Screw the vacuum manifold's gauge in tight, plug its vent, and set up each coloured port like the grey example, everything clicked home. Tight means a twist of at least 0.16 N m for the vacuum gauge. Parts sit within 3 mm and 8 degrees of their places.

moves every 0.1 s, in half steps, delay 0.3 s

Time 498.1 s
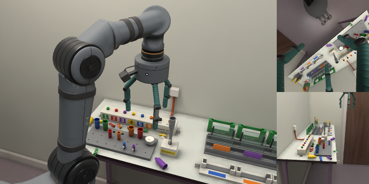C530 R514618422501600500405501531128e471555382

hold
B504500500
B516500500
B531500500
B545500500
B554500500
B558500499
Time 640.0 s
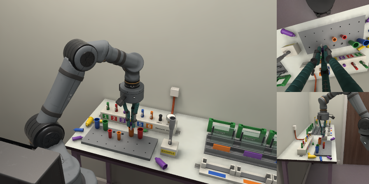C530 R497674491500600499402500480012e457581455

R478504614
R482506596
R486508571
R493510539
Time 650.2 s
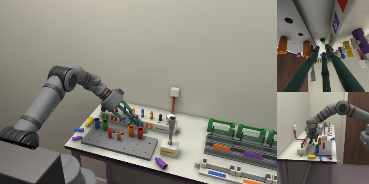C530 R504690507573567485484537592024e433611469

R524486500496484552500
R530488501499478562500
R532490503504476566500
R532492503508476566500
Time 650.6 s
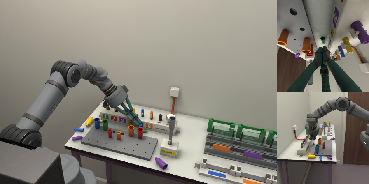C530 R506687507556582488470534589002e442602467

R533494505509476561500
R528496504510480547500
R520498504509486531500
R508500501503492516500
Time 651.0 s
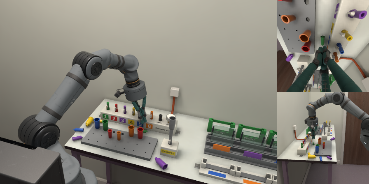C530 R513685507515599496444512582002e465596467

hold
R500502500
hold
hold
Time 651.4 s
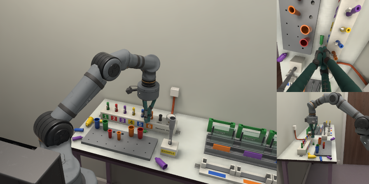C530 R516685507500600500437500578002e475597467

R496510498
R488522499
R480534498
R478542498500502500500e482522500
R484540499e488522501
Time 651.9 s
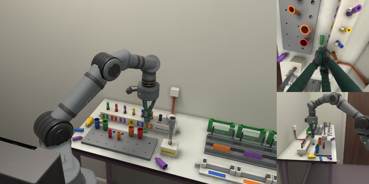C530 R515687507500600500437500578002e475597467

R494532499
R500520500
R500512500
hold
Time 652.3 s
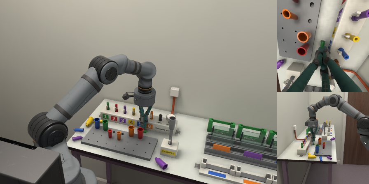C530 R512695507500600500438500579002e473601468

hold
R500502496
R497502490
R497502486
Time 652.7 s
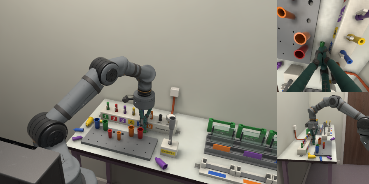C530 R512697507500600500438500579002e473602468

R497502484
hold
hold
hold
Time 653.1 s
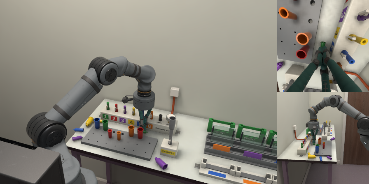C530 R511697505500600500438500579002e472601466

R500496498
R500486498500502496500
R498472500496508482500
R492462501493518464526
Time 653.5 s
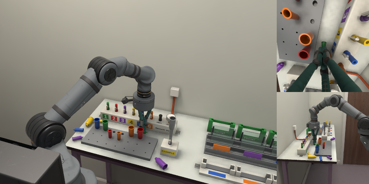C530 R511697504500600500438500579002e472600466

R484464503492524449500
R480468506493528438500
R476476506497530436500
R473482510501526440500
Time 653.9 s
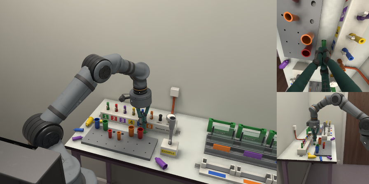C530 R510691504517598497447512584004e458596465

R475490512502518454500
R479496510501512468500e451536512
R490498505501506484500
R496500500499502494500
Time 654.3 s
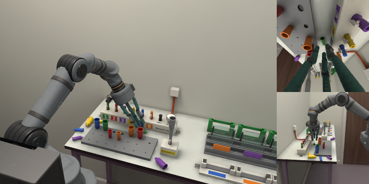C530 R504686506555583489473530592028e439600466

hold
hold
R512506499500498500500
R524514496500494500500
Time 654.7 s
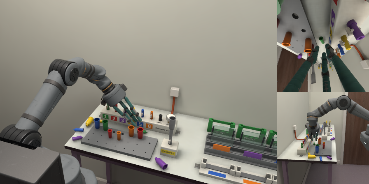C530 R503686506563577487480532593028e436603467

R534528493500492500500
R530538495500490500500
R518542496
R506538499
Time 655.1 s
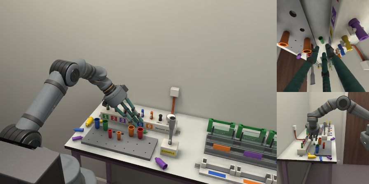C530 R506688506564576489478532592028e438605466

R500528500
R500518500
hold
R500502500
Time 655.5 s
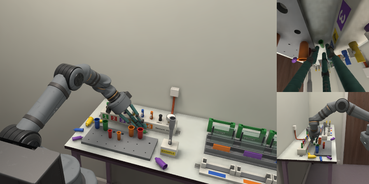C530 R509697505564576491475532591028e440609467

R500502500500500500490
R500502500500500500480
hold
hold
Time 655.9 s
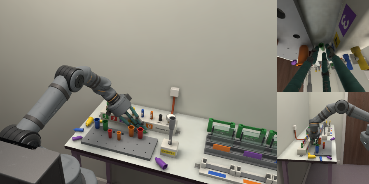C530 R509698505564576491475532591028e440610467

hold
hold
hold
hold
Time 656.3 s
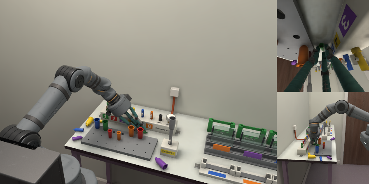C530 R509698505564576491475532591021e440610467

R500494500
R500486500500498500500
R500470500496496500500
R500452500490490501500
